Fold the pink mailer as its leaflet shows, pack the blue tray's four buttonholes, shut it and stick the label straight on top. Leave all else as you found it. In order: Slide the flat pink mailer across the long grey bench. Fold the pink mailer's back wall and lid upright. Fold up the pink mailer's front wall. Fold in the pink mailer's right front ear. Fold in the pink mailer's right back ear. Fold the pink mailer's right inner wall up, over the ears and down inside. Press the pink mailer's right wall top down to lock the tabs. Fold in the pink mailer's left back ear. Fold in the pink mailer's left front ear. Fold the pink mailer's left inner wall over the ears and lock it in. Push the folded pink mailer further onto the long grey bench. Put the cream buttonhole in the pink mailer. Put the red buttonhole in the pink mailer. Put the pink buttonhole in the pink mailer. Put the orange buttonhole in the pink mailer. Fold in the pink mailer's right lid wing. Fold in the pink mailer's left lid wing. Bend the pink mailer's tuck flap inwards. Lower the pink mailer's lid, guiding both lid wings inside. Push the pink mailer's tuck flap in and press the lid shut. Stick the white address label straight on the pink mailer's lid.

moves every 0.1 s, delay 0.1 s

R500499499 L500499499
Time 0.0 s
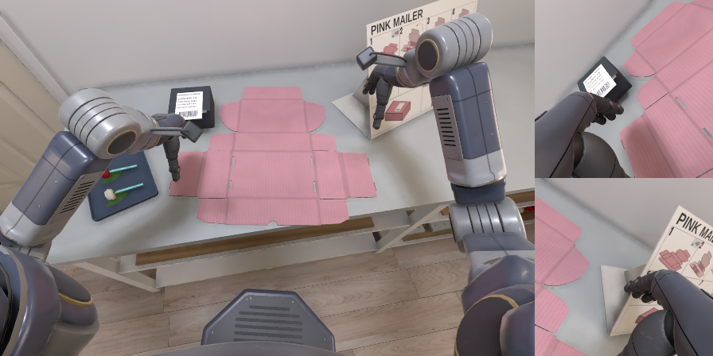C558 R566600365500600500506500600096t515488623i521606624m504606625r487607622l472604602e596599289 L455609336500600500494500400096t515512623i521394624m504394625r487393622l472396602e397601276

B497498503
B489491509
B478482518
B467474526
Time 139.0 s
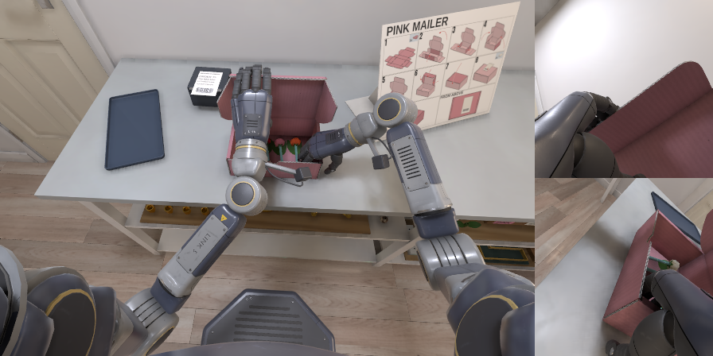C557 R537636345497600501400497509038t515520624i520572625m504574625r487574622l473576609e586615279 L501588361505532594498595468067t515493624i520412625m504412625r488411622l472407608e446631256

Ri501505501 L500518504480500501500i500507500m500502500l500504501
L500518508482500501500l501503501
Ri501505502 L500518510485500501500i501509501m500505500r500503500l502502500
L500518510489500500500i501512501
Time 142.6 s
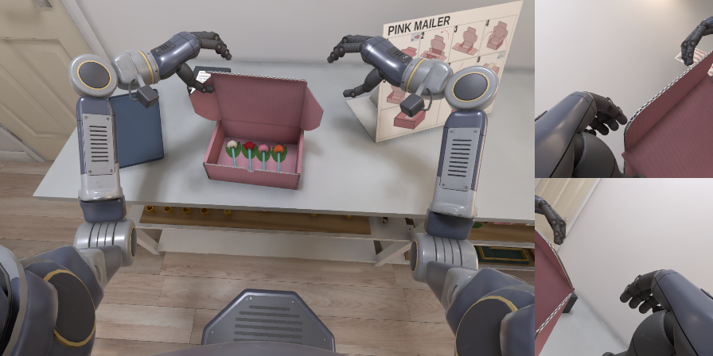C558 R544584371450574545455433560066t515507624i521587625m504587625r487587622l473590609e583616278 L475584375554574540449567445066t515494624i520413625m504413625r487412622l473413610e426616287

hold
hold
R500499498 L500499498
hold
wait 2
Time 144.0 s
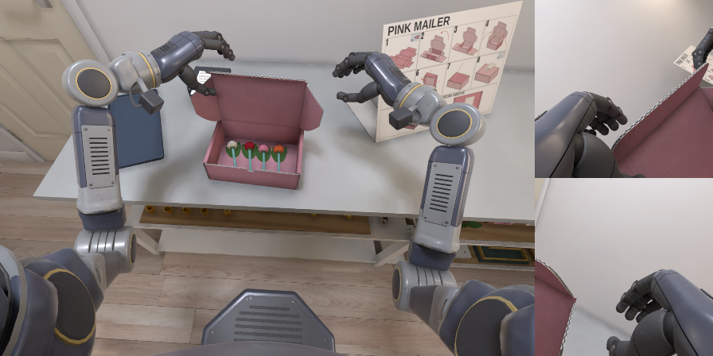C558 R543586365443565551488432573029t515525624i521570625m504567625r487570622l473571609e574625266 L478580368551575543452566442066t515494624i520413625m504413625r487412622l473413610e427618284

R498503488495511513500t501510498i500495499m500497499 L506499494501491501500
R498503488495512513500t500503500i500499500m500499500 L506499494501491501500
R497503488495512513500t501508498i500495499m500498499 L506498494501490501500
R497504488495512512500t500496501i500501501m500501501 L506498494501490501500
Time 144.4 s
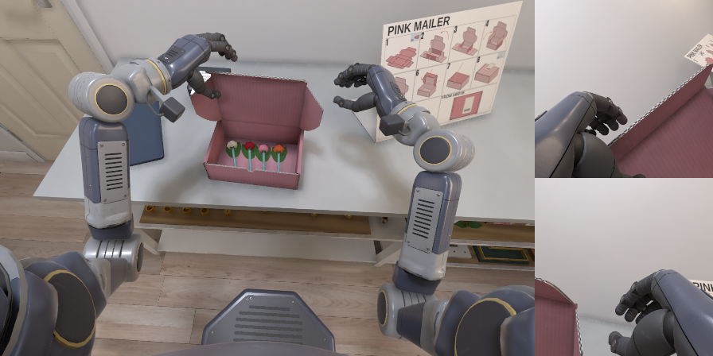C558 R542587361441557557514438577020t515531623i521565625m504565625r487567622l473569609e566629257 L480580366544575550459566437066t515493624i520413625m504413625r487412622l473413610e430620281

R497504488495512512500 L506498494500491501500
R498503488495512513500 L506498494500491502500
R498503488495511513500 L506499494501490502500
R497503488495511513500 L506499494501490501500
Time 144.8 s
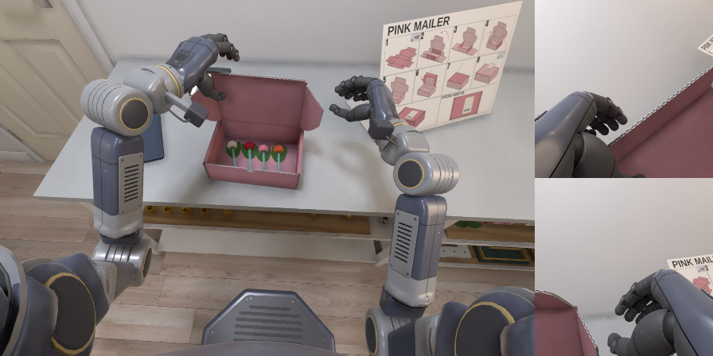C558 R541588356441550563540449577024t515528624i521566626m504566626r487567622l473569609e560631247 L482579364534575556467566432066t515493624i520413625m504413625r487412622l473413610e433622281

R497503488495512513500 L506498494501491501500
R497503488495512513500 L506498494501491502500
R497504488495512513500 L506499494501490502500
R497504489495512514500 L506499495501490501500
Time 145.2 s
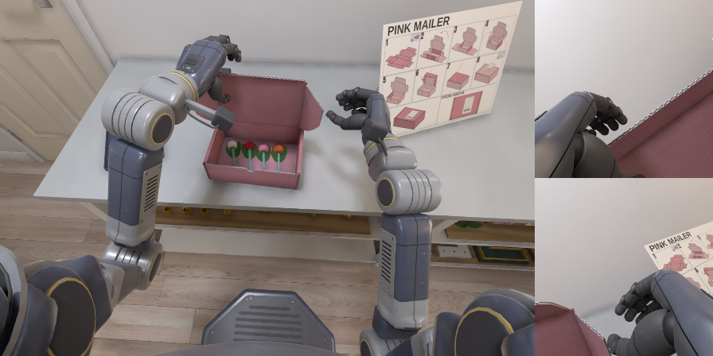C557 R540590352444544570561465571024t515527624i521566626m504566626r487567622l473569609e557631240 L484578362524575562476566429066t515493624i520413625m504413625r487412622l473413610e437623280

R497503489495512514500 L506498495500491501500
R497503489495511513500 L505498495500492501500
R495505494495511512500 L504499495501493501500
R491507501496510510500 L503500494501494501500
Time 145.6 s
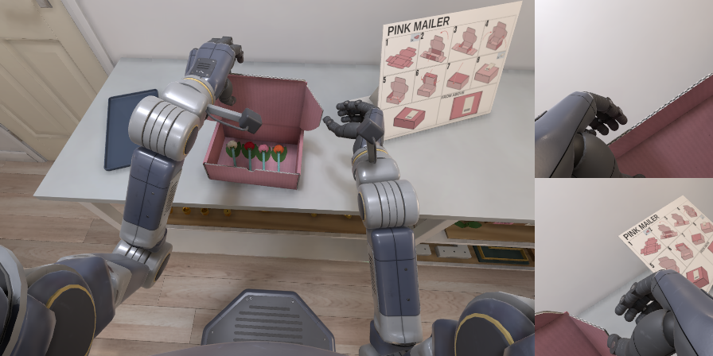C557 R539591347449539577578484560024t515527624i521566626m504566626r487567622l473569609e557631237 L486578360515575565485567427066t515493624i520413625m504413625r487412622l473413610e441623282

R488508511497506506500 L502500492
R486510519499502503500 L500501491500498500500
R487510521 L499502491
R488508519 L499503491
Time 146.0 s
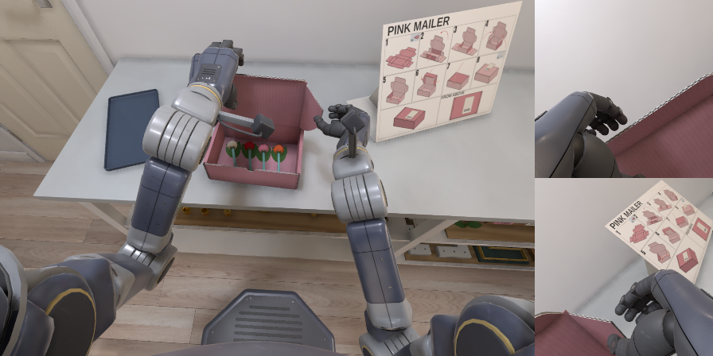C557 R534595352453537580585495553024t515527624i521566626m504566626r487567622l473569609e559631244 L487578357510574566490567427066t515493624i520413625m504413625r487412622l473413610e443624281

R493504511 L499501493
L500500497
hold
hold
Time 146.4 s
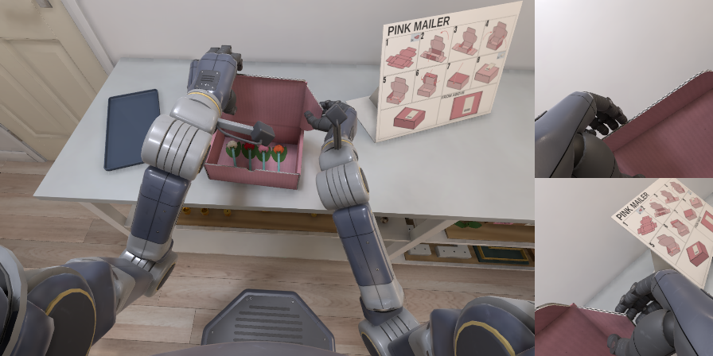C558 R531597357452536580585495553024t515527624i521566626m504566626r487567622l473569609e559631248 L487579355510574566490567427066t515493624i520413625m504413625r487412622l473413610e444625279

R500500499t500505500i500495500m500495500r500495500l500496500 L500501498
Ri500494500m500494500r500494500l500495500 L500502498
Rt500505500i500493500m500494500r500494500l500495500 L500502497
Rt500505500i500493500m500494500r500494500l500494500 L500501497
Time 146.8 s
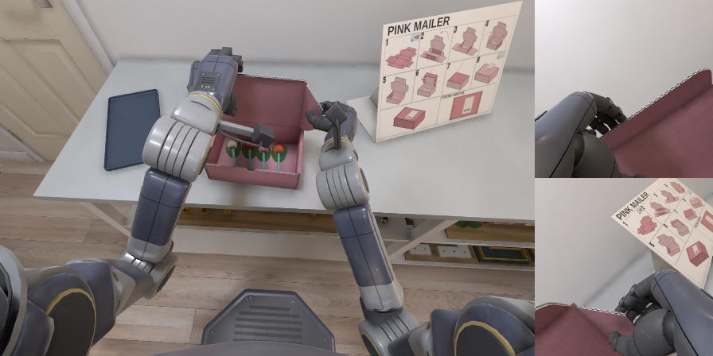C558 R531597357452537580585495553015t515531624i521561626m504561626r487562622l473565610e559631248 L487580355510574566490567426066t515493624i520413625m504413625r487412622l473413610e444625278

Rt500504500i500493500m500494500r500494500l500494500
Rt500505500i500493500m500494500r500494500l500494500 L500500499
Rt500505500i500494499m500494499r500494500l500494500
Rt500505500r500495500l500494500 L499501498
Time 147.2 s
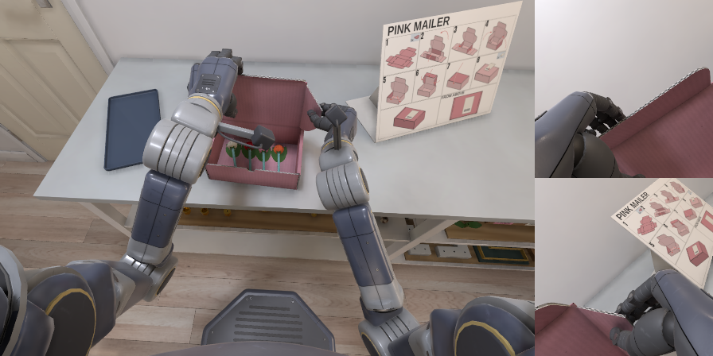C558 R531597357452537580585495553002t515536625i521554626m504554626r487555622l473558610e559631248 L487580354510574566490567427066t515493624i520413625m504413625r487412622l473413610e444625277

Rt500506498i499494498m500498499r500493499l500493500 L499508493
Rt502520491i499487495m500495497l500494499 L499517489
Rt504533483i498481491m501492495r501494498 L499522489i501500500
Rt505537480i497480490m501491495r502493497 L499524493
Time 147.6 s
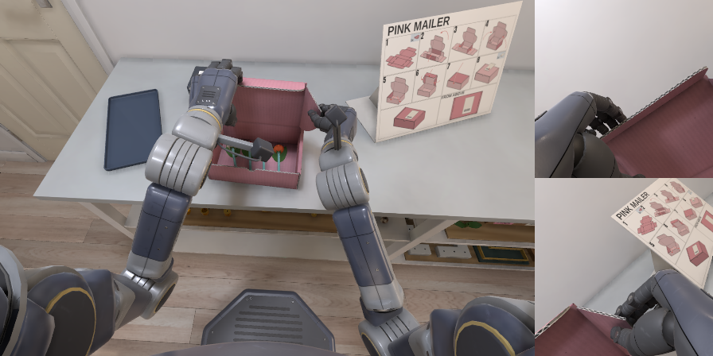C557 R531597357452537580585495553000t515538624i522550626m504551625r486550622l473550609e559631248 L486585352510574567490567427067t515493624i520412625m504412625r487412622l473413610e444628270

Ri497480490 L500525499
Rm500492496 L501526504i500502500
L501524508m500504500
L501519508
